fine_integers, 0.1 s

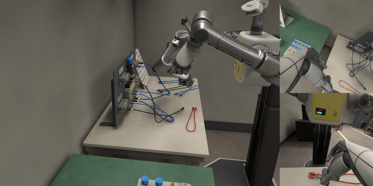R 429 -14 196, -24 -39 -89, -92 37 8, 12, tips 16 31 122, 18 71 124, 7 47 80, -11 44 71. L 459 505 463, -12 -74 -67, -60 -48 64, 13, tips 16 -31 122, 18 -71 123, 7 -47 80, -11 -43 71. Base. Camera 471 1555 759, 16 -91 -37, -99 -17 0
42874,-1424,19603,15312,-22195,2647,1194,1644,3076,12200,1805,7070,12391,670,4710,8034,-1073,4362,7123,45864,50499,46259,21676,-7903,1935,1252,1637,-3051,12224,1799,-7117,12347,694,-4729,8006,-1075,-4333,7110,0,0,0

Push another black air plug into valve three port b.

42235,-1433,19600,14330,-22039,3909,1164,1658,3067,12202,1761,7053,12299,667,4723,8057,-1072,4361,7131,45830,50461,46276,21650,-7945,1910,1226,1664,-3012,12222,1798,-7095,12346,690,-4671,8005,-1073,-4332,7120,4,0,0
